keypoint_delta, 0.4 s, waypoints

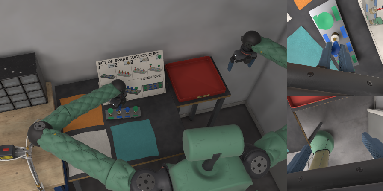R 570 1333 1117, 0 100 0, 97 0 26, 110. L -89 1656 1046, 0 100 0, 50 0 87, 16. Base. Camera 2602, 3 82 57, 100 -4 0

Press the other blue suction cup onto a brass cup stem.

R500500500500500500500500500 L500511500491499485508499513 B500500500
